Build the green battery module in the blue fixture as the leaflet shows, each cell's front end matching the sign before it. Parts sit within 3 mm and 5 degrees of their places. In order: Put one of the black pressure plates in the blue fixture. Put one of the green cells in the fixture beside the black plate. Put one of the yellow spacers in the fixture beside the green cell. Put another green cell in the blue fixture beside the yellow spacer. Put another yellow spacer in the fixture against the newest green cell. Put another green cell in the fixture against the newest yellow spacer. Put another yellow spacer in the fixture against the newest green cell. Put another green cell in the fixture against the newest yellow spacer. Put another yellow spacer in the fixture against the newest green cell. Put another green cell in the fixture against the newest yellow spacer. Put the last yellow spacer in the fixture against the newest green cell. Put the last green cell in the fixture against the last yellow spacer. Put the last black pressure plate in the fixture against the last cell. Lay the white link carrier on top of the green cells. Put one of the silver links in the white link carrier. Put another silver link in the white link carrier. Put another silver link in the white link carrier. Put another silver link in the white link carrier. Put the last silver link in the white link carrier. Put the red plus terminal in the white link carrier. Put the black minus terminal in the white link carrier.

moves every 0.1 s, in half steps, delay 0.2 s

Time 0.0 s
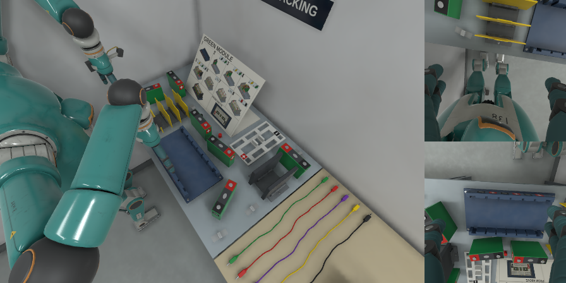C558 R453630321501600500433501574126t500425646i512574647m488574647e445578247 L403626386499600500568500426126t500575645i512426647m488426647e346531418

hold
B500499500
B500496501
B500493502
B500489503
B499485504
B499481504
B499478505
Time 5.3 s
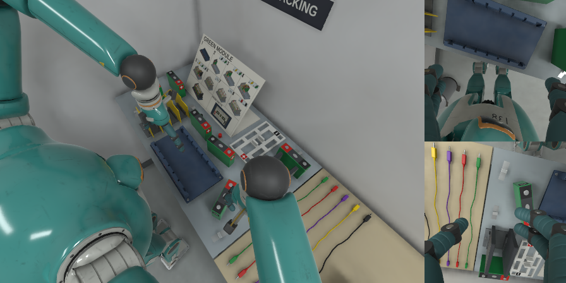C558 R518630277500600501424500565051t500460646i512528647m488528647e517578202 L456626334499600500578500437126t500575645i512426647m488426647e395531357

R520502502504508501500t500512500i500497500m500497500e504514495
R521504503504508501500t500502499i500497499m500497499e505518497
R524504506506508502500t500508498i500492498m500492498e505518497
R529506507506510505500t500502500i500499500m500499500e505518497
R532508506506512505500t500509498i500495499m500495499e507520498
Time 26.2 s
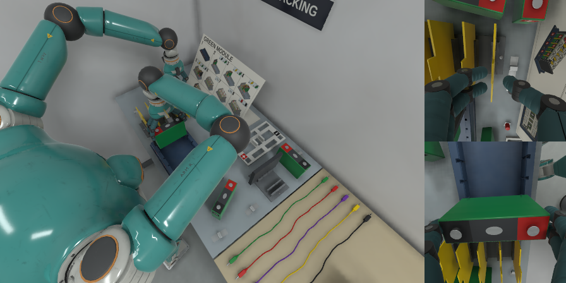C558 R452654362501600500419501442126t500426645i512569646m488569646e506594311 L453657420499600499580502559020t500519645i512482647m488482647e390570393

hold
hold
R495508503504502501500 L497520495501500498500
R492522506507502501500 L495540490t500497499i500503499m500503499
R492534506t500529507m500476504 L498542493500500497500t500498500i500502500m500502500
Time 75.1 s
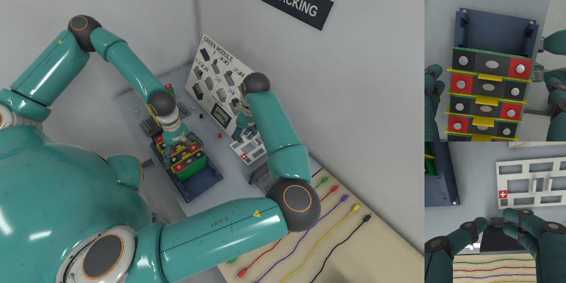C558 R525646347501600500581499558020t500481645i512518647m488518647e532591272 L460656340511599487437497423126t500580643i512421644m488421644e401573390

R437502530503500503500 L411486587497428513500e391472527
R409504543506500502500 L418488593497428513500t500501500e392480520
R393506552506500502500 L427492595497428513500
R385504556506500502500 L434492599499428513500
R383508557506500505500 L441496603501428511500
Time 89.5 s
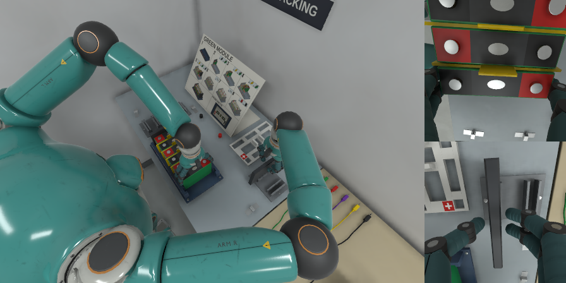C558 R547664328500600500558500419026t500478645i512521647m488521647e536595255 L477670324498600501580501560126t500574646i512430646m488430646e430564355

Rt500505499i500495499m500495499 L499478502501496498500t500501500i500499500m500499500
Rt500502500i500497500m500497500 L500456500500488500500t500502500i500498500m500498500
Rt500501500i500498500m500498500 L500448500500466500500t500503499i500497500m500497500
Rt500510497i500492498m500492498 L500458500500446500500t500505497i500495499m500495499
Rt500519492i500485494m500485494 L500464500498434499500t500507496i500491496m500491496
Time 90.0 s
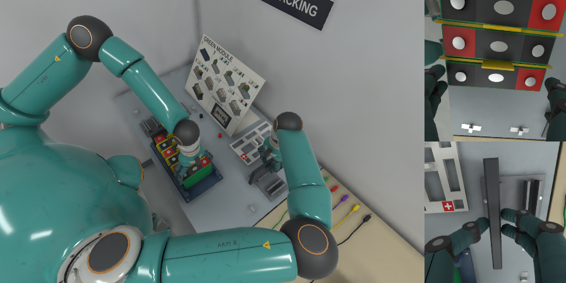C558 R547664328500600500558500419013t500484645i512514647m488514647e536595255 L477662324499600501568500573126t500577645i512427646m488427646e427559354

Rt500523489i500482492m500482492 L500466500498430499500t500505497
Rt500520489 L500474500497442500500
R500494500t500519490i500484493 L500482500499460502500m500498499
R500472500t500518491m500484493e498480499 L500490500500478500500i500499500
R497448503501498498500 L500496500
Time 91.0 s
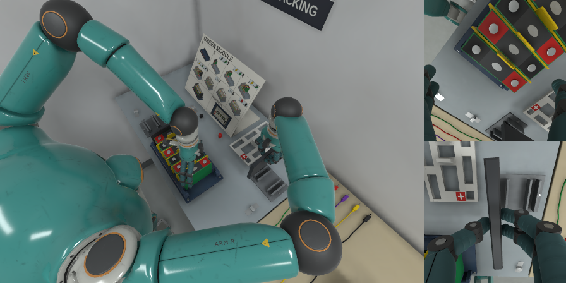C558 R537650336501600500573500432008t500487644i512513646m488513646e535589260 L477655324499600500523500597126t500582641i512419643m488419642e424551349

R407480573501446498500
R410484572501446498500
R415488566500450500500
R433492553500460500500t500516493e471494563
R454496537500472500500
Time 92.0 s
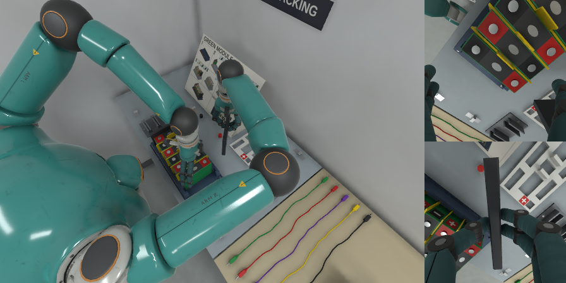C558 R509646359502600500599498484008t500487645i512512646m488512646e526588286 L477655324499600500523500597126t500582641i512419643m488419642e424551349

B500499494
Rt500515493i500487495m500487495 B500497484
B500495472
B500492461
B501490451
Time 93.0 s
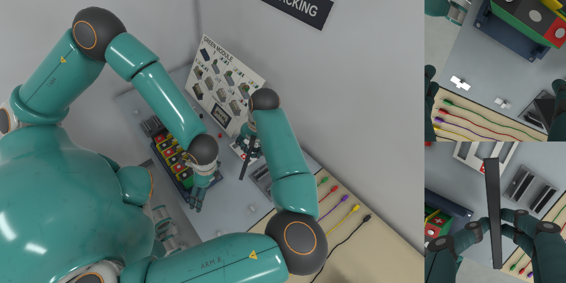C558 R532646323501600499591498458009t500487645i512513647m488513647e529589249 L492655298499600500548500588126t500582641i512419643m488419642e448551337

B500485423
B500485424
B500485426
B500486431
B500488438
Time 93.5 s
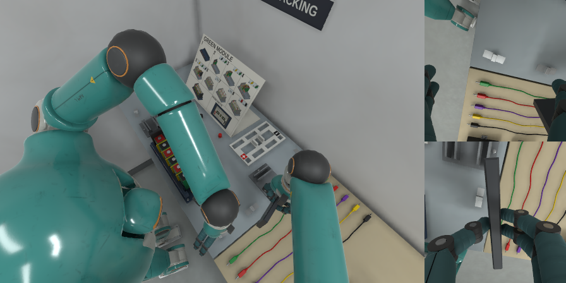C558 R545646279501600499575499433009t500487645i512513647m488513647e521589208 L500654266499600501571500570126t500582641i512419643m488419642e468551316

L499500502 B500490446
B500491454
B500493464
B500495476
B500498487
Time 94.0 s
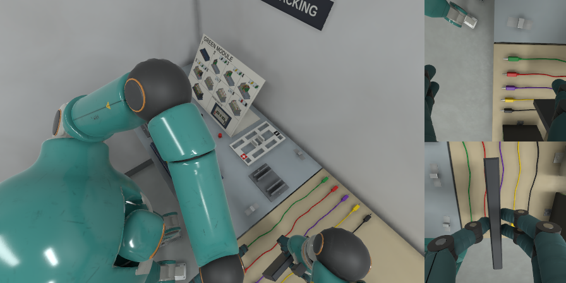C558 R547646248501600499560499420009t500487645i512513647m488513647e509589183 L499655244499600501584500555126t500582641i512419643m488419642e478551299

hold
hold
hold
hold
hold
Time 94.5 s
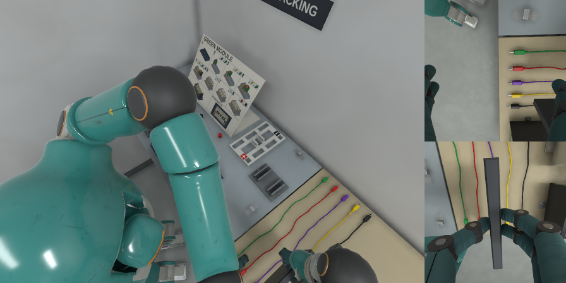C558 R546646244501600499559498419009t500487645i512513647m488513647e507588181 L499655242499600501585500553126t500582641i512419643m488419642e479551297

L510504530t500490504i500510504m500507504
L523508565500498500500t500486504i500513504m500511504
L533512596t500488503i500513503m500511503
R495498503 L538512611500498500500t500494501i500510501m500510502
R466496508 L540514618500498500500t500499500i500513500m500513500
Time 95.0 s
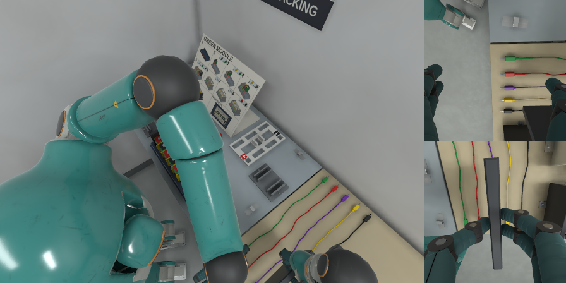C558 R546646244501600499558499419009t500487645i512513647m488513647e507588181 L503656254499600500584500554125t500571645i512430646m488428646e481550306

R436494515 L540514618500498500500i500512500m500513500
R408494529 L540516618500496500500t500496500i500512500m500512500
R389494541 L540516618t500490500i500512500m500512500
R384494553499500502500 L540516618t500489500i500512500m500513500
R389492560 L540516618503498500500t500490500i500512500m500513500e495530594
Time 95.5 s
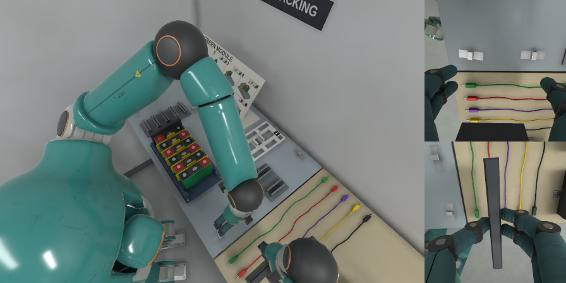C558 R525645252502600499558498419009t500487645i512513647m488513647e507587179 L515661289499600499583501556098t500563646i512449646m488447646e483552331

R395494571499500502500 L540516618503496500500t500491500i500505500m500512500e493546605
R403494580 L542518619500496500500t500491500i500505500m500505500e488548599
R412498588 L542518619t500490500i500505500m500504500e482550590
R421496596500500500500 L540516618501498498500t500490500m500502500e480548578
R432496605 L542516616501496498500t500489500i500503500e480540559
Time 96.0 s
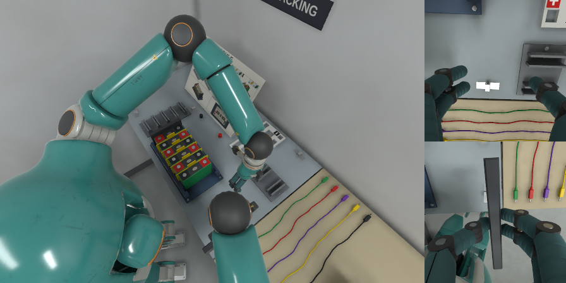C558 R498644273502600498559497419009t500487645i512513647m488513647e510584198 L527665321499600500582501558073t500549646i512459646m488459646e480563358

R441502610499500502500t500514494i500488495m500488495 L539522617t500496500i500505500m500506500e487538545
R452502615 L542520616500498500500t500500499i500501500m500501500e490536536
R462506616500500500500 L540524615500496500500t500498500i500502500m500502500
R475506611 L540522612i500498500m500498500
R481512598 L536526604501498498500
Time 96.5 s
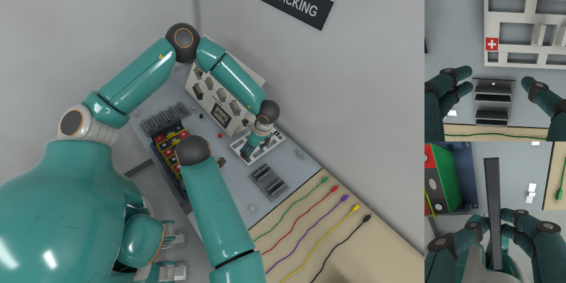C558 R485645304502600496559496419009t500487645i512513647m488513647e505583231 L538671353499600499580502560063t500543645i512463646m488463646e476574370

R490522566 L528528580
R498526533 L519524551
R502516510 L509514524
hold
hold
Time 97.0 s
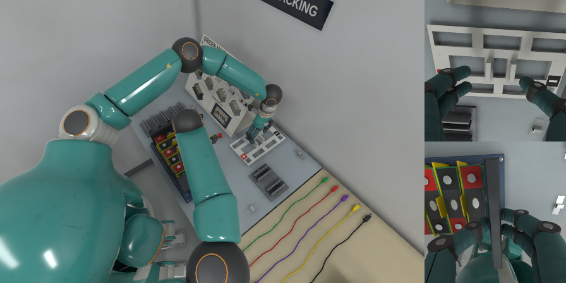C558 R483650317502600497558496419009t500487645i512513647m488513647e498587246 L543677369499600499579501561062t500540646i512461646m488461646e477584373

L500500500
hold
R500500500 L501504498
R498504509500500497500 L507522498t500496500i500503500m500503500
R497510516 L511540499t500498500i500502500m500502500
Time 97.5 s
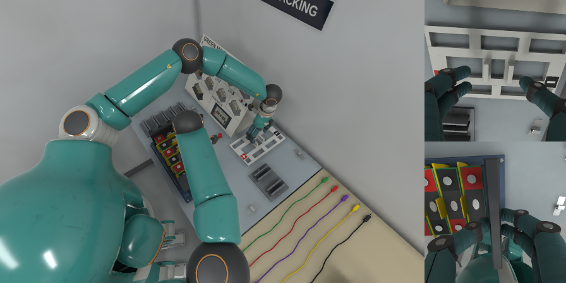C558 R483651317502600497559496419009t500487645i512513647m488513647e498587246 L543677369499600500579501561062t500540646i512461646m488461646e477584373

R498512514498500499500 L507540501t500496500i500503500m500503500
R500514506 L504530501t500500499i500501500m500501500
R500520500 L502516501t500500499
R498528499 Lt500501500m500499500
R500534500
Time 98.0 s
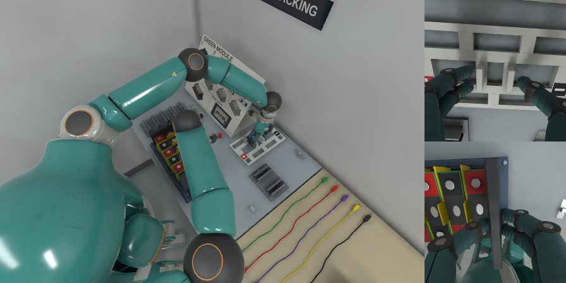C558 R483656319503600496558495419009t500487645i512513647m488513647e497589249 L545686369499600500579501561057t500538645i512463647m488463646e480591371

R500536500
R500530500
R498520499
R500508500
hold
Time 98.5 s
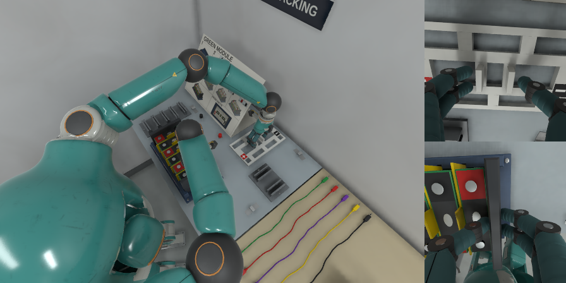C558 R483663319503600496559495419009t500487645i512513647m488513647e497594249 L545686369499600500579501561058t500538645i512463647m488463646e480590371

hold
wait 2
R500502500t500507497i500494497m500494497 Lt500495500i500505500m500505500
R500498500t500501500i500499500m500499500 L498502499
R500480500500496500500t500498500i500501500m500502500 Lt500495500i500505500m500505500
R501462498500488500500t500497500i500503500m500503500 L500500500t500495500i500505500m500505500
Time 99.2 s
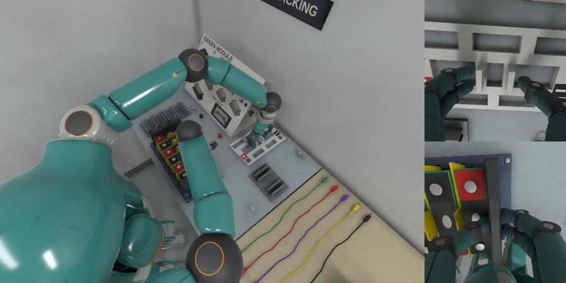C558 R483663319504600496559495419010t500486645i512513647m488513647e497594249 L545686369499600500579501561052t500535646i512466647m488466647e480590371

R501454498502466501500t500497500i500504500m500504500 Li500502500m500502500
R498460499500444503500t500495500i500506500m500506500 Lt500490498i500507499m500507499
R498462499500432503500 Lt500486496i500511498m500510498
R500466500503432503500 L500494500t500488497i500510498
R500474500503442503500 L500470500
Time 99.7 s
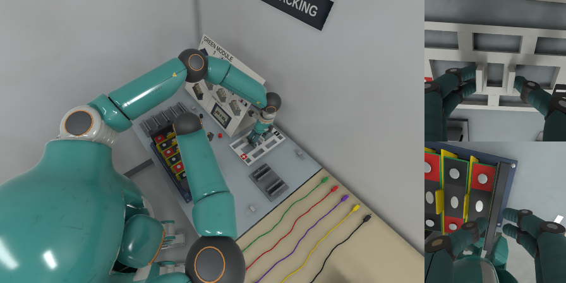C558 R483652319503600498588497452022t500480645i512519647m488519647e497589248 L545686369499600500579501561043t500530645i512470647m488470646e480591371

R498482499502458501500t500499500 L497442497500504500500t500491498i500508498m500508498
R498490499500478500500 L485426484500524500500t500492499m500507499
L468426469500546500500t500493499i500507499
L456432459500562500500i500506499m500506499e463440518
L452438455499568502500t500493498i500505499m500505499
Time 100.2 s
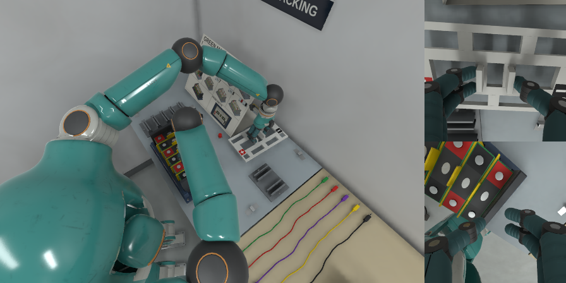C558 R482649319502600499597498476024t500479645i512520647m488520647e498588246 L541672365499600500589501546044t500531646i512470646m488470646e475581374

L450444454500570503500m500504499
L450446454500572500500t500494498i500504499
L450450454499572502500t500494499
L450452454499570502500i500505499
L452456452499568502500t500493499i500506499m500506499
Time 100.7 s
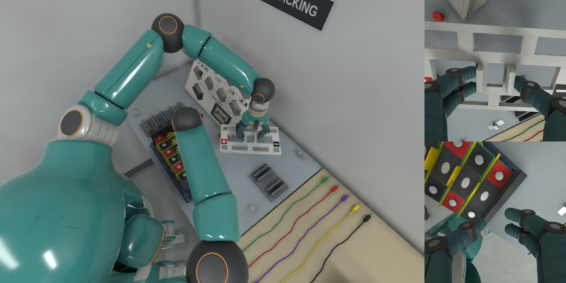C558 R482649319502600499597498476024t500479645i512520647m488520647e498588246 L526655352499600500597501475044t500531645i512470646m488470646e464570379

L455458458499564502500e473476506
L464468466499552502500
L476478476500536500500m500505499
L488490489500518500500
L497494497i500505499
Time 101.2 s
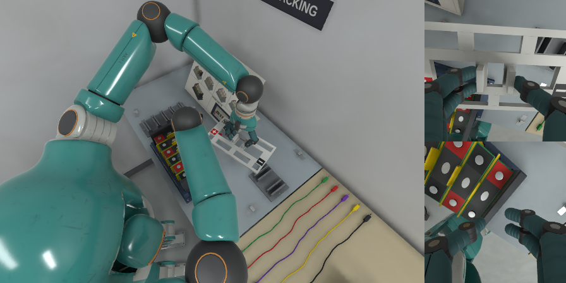C558 R482649319502600499597498476024t500479645i512520647m488520647e498588246 L517647343499600500574501433044t500531646i512470646m488470646e458565381

L500498500499500502500
hold
hold
L500500500t500494498m500504499 B500500501
B497499510
B492496526
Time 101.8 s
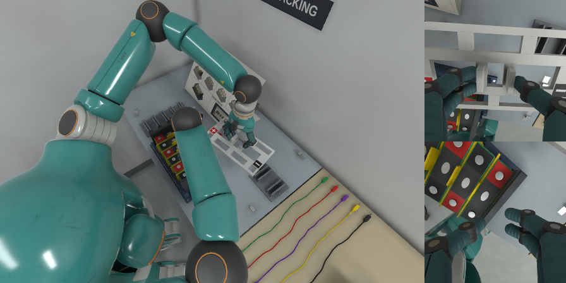C558 R482649319502600499597498476024t500479645i512520647m488520647e498588246 L516646343499600500574501432044t500531646i512470646m488470646e458565381

Lt500493499m500505499 B488493543
Lt500492499i500506499m500506499 B484491556
Lt500491499i500507499 B482489563
B481489564
Lt500492498i500506499 B483490559
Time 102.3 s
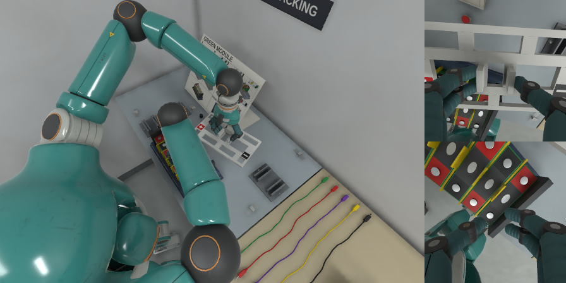C558 R468649324502600499599498490024t500479645i512520647m488520647e493588256 L499646352499600499582501443044t500531645i512470646m488470646e431565382

Lt500493498 B486492548
Lt500494498i500505499m500505499 B490495534
Lt500495499m500504499 B496498516
hold
Lt500494499m500505499
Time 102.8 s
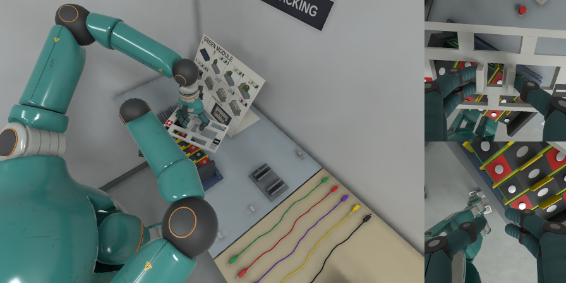C558 R449649326503600500600497508024t500479645i512520647m488520647e487588263 L473646360499600499591500459044t500531645i512470647m488470646e406565378

Lt500493499
hold
hold
hold
hold
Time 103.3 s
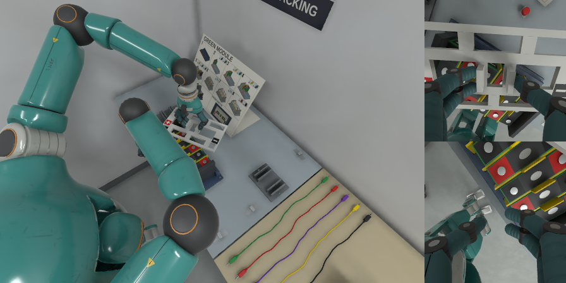C558 R449649327503600500600498508024t500479645i512520647m488520647e487588263 L474646360499600499591501459044t500531646i512470647m488470646e406565378

R519496482500496500500
R538492459500492500500
R560496435500486500500 Lt500495499m500504500
R574502421500482500500 L498498496500504500500
R581508414499482502500 L483498477500520500500i500504499
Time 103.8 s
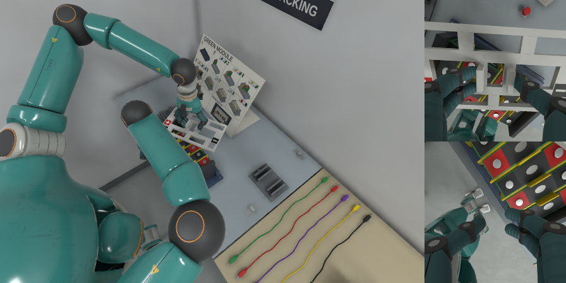C558 R455648321502600500599498512024t500479645i512520647m488520647e495587255 L474647360499600499591501459044t500531646i512470647m488470646e406565378

R582512412499482502500 L465496456501540498500m500504499
R581518411500480500500 L451500438500558497500
R579524413498480499500 L446510434500562497500
R578532417497482500500 L459524450500546500500
R578540420499484502500 L478532473500526500500
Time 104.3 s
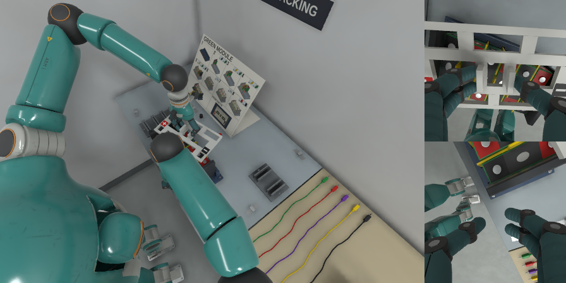C558 R477651297502600500595498530024t500479645i512520647m488520647e512591228 L466647350500600499573500431044t500531646i512470647m488470647e401565380

R576550423500484500500 L491524489
R569560428500484500500 L498508496499502502500
R556574440500486500500e507532429 Le501494496
R544584453498490499500
R527574473498494499500
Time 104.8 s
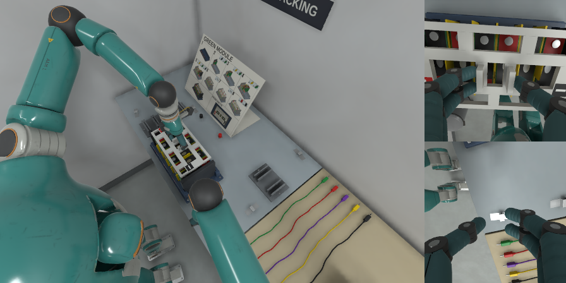C558 R497665276501600500590499544024t500479645i512520647m488520647e518599203 L462652344500600499560500420044t500531646i512470647m488470647e402566380

R511556488500498500500
R501530498
hold
hold
hold
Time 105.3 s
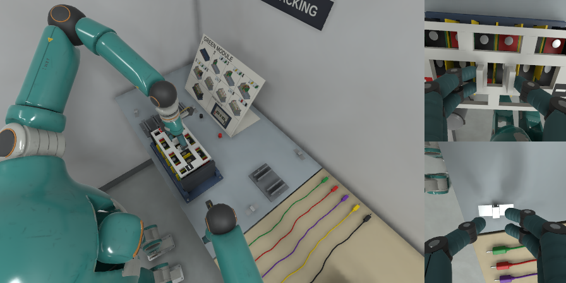C558 R502679271501600499588499548024t500479645i512520647m488520647e517606200 L462652344500600499560500420044t500531646i512470647m488470647e402565380

hold
hold
hold
L500500500
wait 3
R503522497 L500508500
R505544494 L499516502498500499500
R504546495500502500500 L499520502
R501532498 L500518500
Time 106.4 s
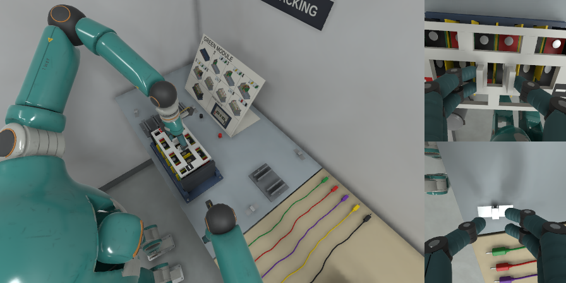C558 R502684270501600499588499548024t500479645i512520647m488520647e517608199 L462654345500600499560499420044t500531646i512470647m488470647e402566380

R500516500 L500520500
L500522500
L500522500
L500516500
L500508500
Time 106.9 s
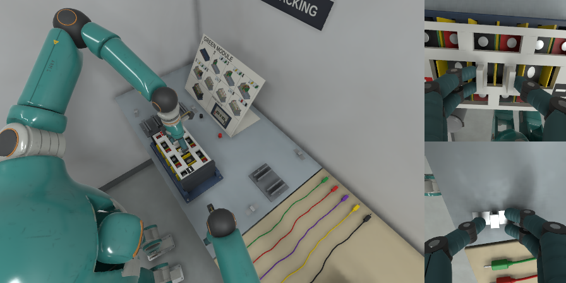C558 R503688270502600499588499547024t500479645i512520647m488520647e517611200 L462660345500600499560499420044t500531646i512470647m488470647e404569381

hold
hold
R499500502t500505500i500495500m500495500 Lt500497500i500502500m500502500
R496498502 L502496501t500499500i500500501m500500501
Ri500495500 L502478504t500502500i500498500m500498500
Rt500505500i500495500m500495500 L501462514t500503500i500497500m500497500
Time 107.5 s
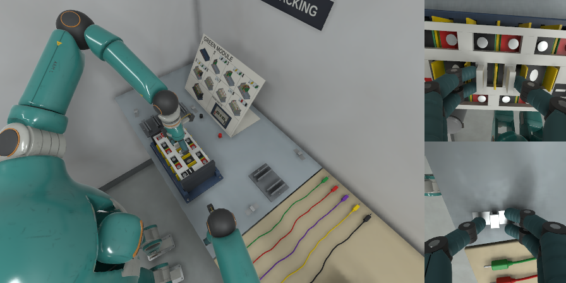C558 R502688270502600499588499547020t500481645i512518647m488518647e517611200 L461661345500600499560499420045t500531646i512470647m488470647e405569381

Rt500502500i500498500m500498500 L503462551t500504499i500497499m500497499
Rt500504499i500497499m500497499 L507476589502502501500t500503500e462500507
Rt500503500i500497500m500497500 L507492613e466508508
R502494501t500503499i500497499m500497499 L509502623i500499500m500499500e474514509
R502464504500502500500t500506498i500495499m500495499 L508512627e485518508
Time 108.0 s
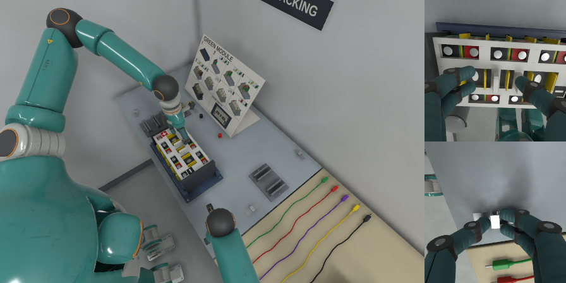C558 R502688270501600499588499547010t500486645i512513646m488513646e517611200 L463653358500600499559499419052t500535646i512466646m488466646e396569382

R498430511500508500500t500509496i500493497m500493497 L508516627e499520507
R491408532500520500500 L508526624502502501500e513522506
R485398556500536500500 L508534621e524524506
R478404579500550500500m500493498 L509542620
R473420594499560502500i500493498 L510550616503500500500
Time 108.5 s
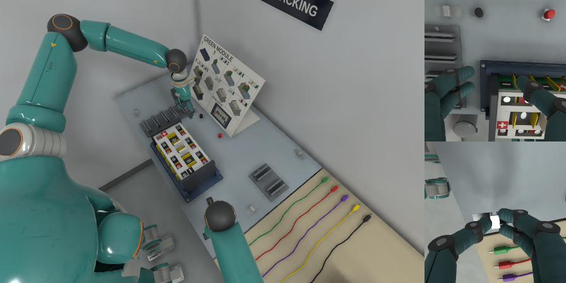C558 R501672275502600500593498537007t500487645i512512646m488512646e517601205 L465658392499600498559499419053t500536646i512466646m488466646e397574384

R472434608499568502500t500509497 L510564604
R468448615500574500500 L507574586503502500500
R465462618500576500500 L503570554
R468472618500576500500t500507497i500494497 L503556527
R468484618501576498500i500495498m500494498 L501532508
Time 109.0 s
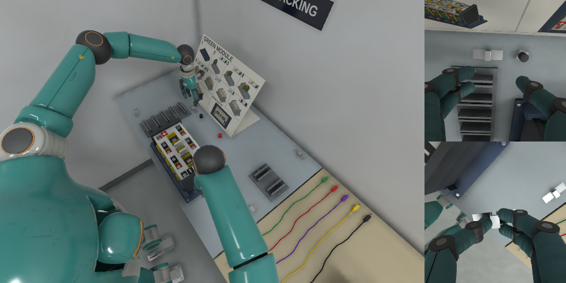C558 R492652306501600499595499469007t500488645i512512647m488512647e510593234 L467676420498600499558500419053t500536646i512466646m488466646e409589385

R469496614501572498500t500506498m500495498
R475510595501560498500t500505498 L500500500
R480524571501546498500i500496498
R491540537501526498500
R499546513
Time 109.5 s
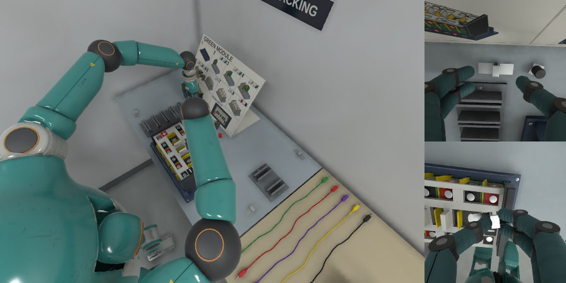C558 R484652333501600499561498421008t500487645i512512646m488512647e492593260 L467680421499600499558500419053t500536646i512466646m488466646e411591385

R503532500
hold
hold
Rt500507498i500495499
L500504500t500495499i500504500m500504500
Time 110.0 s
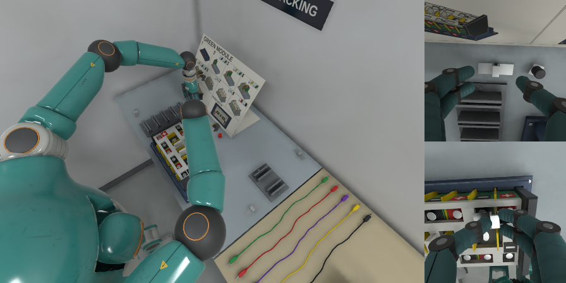C558 R484658335502600499559498419008t500487645i512512646m488512647e491597261 L467680421499600500558500419053t500536646i512466646m488466646e411591385

R506502502500506500500 L500524497t500488499i500512500m500512500
R507506504500510500500t500506497 L498544496500498500500t500488500
R505508504500508500500t500505497i500496498 L497546497t500489500i500511500m500511500
R502506501t500504498m500496498 L500532500t500497500i500502500m500502500
R498506499i500497499 L500516500t500498500i500502500m500502500
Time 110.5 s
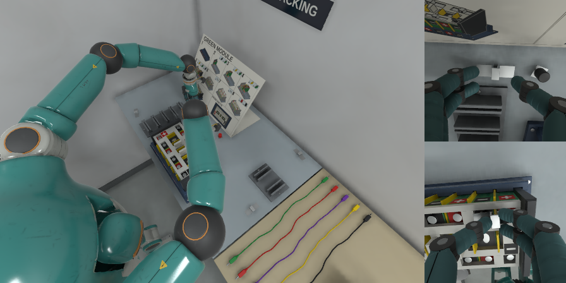C558 R485659336502600499554499416008t500487645i512512647m488512647e490597261 L467687421499600499559500419031t500524645i512477646m488476646e412595385

R495510496t500506498i500496498m500495498 Lt500498500i500501500m500501500
R498510499t500507497i500495498m500494498 L498506499500500500500t500494499i500504499m500505499
R502506501t500508497i500494498 Lt500491497i500507498m500507498
Lt500491497i500507498m500507498
Rm500493498 L499504502t500494498i500505499m500505499
